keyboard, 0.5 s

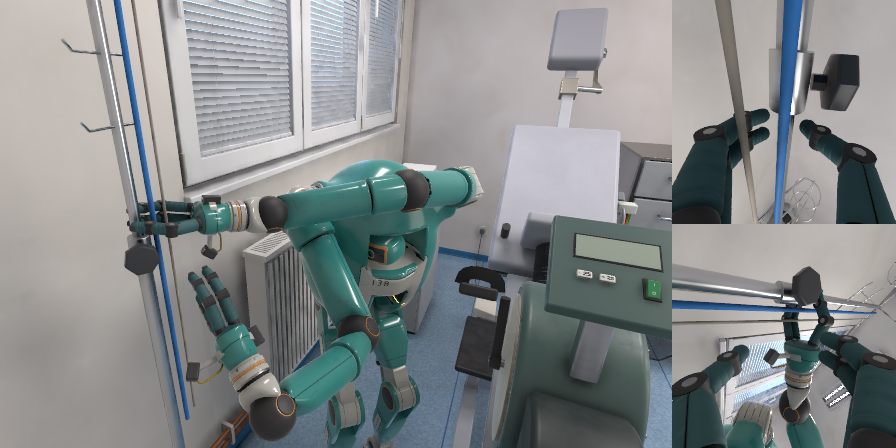R -225 343 561, -58 -58 57, 27 -80 -54, 78, tips 0 -48 145, 12 47 146, -12 47 146. L -326 230 588, -85 -12 -51, 52 1 -86, 33, tips 0 26 146, 12 -24 147, -12 -24 147. Camera 1433, 1 36 93, 100 -1 0

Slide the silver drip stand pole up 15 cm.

L> x19 thumb 0 -9 0 index 0 7 0 middle 0 7 0
